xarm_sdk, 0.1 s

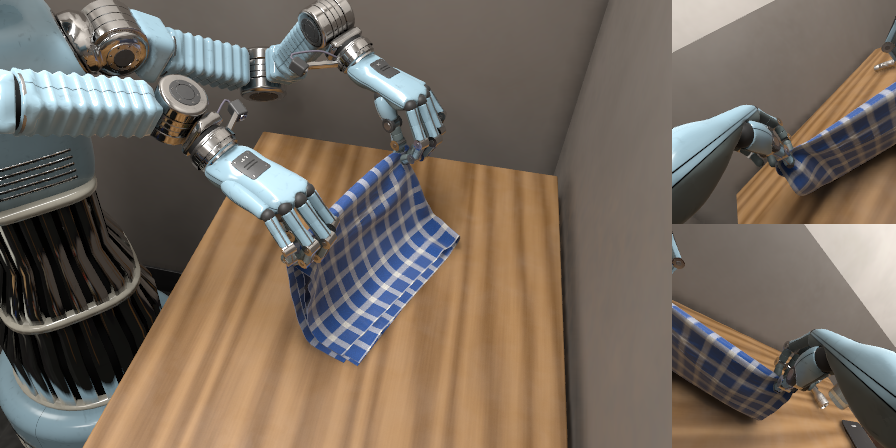R 570 282 158, 16 11 -98, 90 38 19, 0, tips 16 75 127, 26 91 127, 7 93 127, -11 90 123, -28 93 106. L 469 521 159, 17 -2 -99, -92 -36 -15, 0, tips 18 -76 126, 24 -92 127, 6 -91 127, -11 -90 123, -28 -93 106. Camera 1103 -14 752, -62 40 -67, 53 85 2
right.set_servo_cartesian([569.6, 281.8, 157.8, 169.1, -2.2, 113.4])
right.set_gripper_position(0)
right.move_thumb(16.0, 75.4, 126.9)
right.move_index(25.6, 90.7, 126.9)
right.move_middle(6.8, 93.4, 126.6)
right.move_ring(-11.5, 90.5, 122.6)
right.move_little(-28.1, 93.4, 106.2)
left.set_servo_cartesian([469.0, 521.5, 158.9, -171.4, -4.5, -69.5])
left.set_gripper_position(0)
left.move_thumb(17.6, -76.4, 125.6)
left.move_index(24.2, -92.4, 127.2)
left.move_middle(5.7, -90.8, 126.7)
left.move_ring(-11.0, -90.1, 122.6)
left.move_little(-27.6, -92.8, 106.2)

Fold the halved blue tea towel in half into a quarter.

right.set_servo_cartesian([565.8, 279.6, 154.6, 169.7, -1.7, 113.3])
right.move_thumb(18.0, 92.4, 120.0)
right.move_index(21.7, 80.5, 124.0)
right.move_middle(6.2, 88.0, 125.2)
right.move_ring(-11.5, 90.1, 122.5)
right.move_little(-27.9, 93.8, 106.1)
left.set_servo_cartesian([464.9, 520.7, 156.1, -171.8, -4.5, -69.9])
left.move_thumb(17.9, -88.0, 121.9)
left.move_index(22.1, -82.9, 123.3)
left.move_middle(5.6, -86.6, 125.1)
left.move_ring(-11.0, -90.9, 122.6)
left.move_little(-27.1, -93.4, 106.1)
